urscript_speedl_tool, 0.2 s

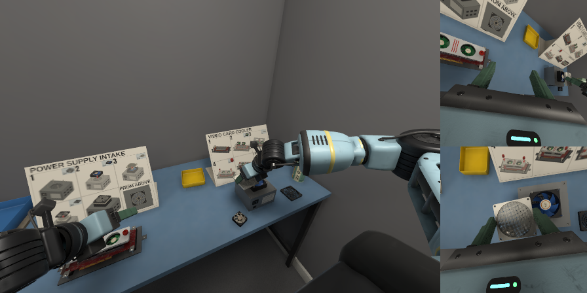R 111 416 485, -26 85 46, 87 0 49, 79. L -276 369 255, 6 63 77, 85 -44 29, 73. Base. Camera 602, 0 48 88, 100 0 0

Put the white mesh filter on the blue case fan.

speedl(in_tool([-0.035, 0.222, -0.008, -0.13, 0.00, 0.21]), a=5) # right
rq_move(94) # right
speedl(in_tool([0.000, 0.000, 0.000, 0.00, 0.00, 0.00]), a=5) # left
rq_move(85) # left
set_base([0.000, 0.000, 0.00])
